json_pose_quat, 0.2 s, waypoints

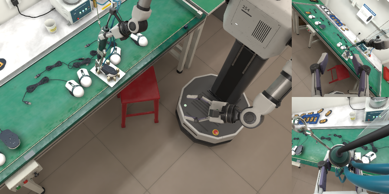R 593 -495 391, 34 -69 -65, -94 -22 -25, 38. L 669 78 572, 37 -83 -41, -70 -54 46, 62. Camera 1113 252 1532, -33 -29 -90, -71 70 4
{"right": {"position": [0.593, -0.495, 0.391], "rotation": [0.160, 0.679, -0.602, 0.389], "gripper": 0.038}, "left": {"position": [0.669, 0.078, 0.572], "rotation": [0.403, 0.800, -0.258, 0.361], "gripper": 0.062}}

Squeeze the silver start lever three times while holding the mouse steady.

{"right": {"position": [0.617, -0.457, 0.403], "rotation": [0.115, 0.687, -0.603, 0.389], "gripper": 0.000}, "left": {"position": [0.685, 0.047, 0.565], "rotation": [0.357, 0.751, -0.355, 0.426]}}
